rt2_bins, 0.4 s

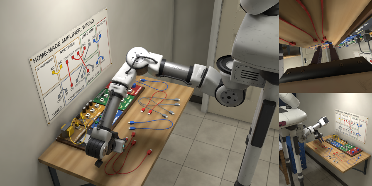R 631 174 55, 5 -81 -58, 100 6 1, 25. Base. Camera 150 935 959, 36 -72 -59, -90 -43 -3

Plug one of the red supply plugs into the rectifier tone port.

0 129 102 110 126 128 128 198 128 128 128
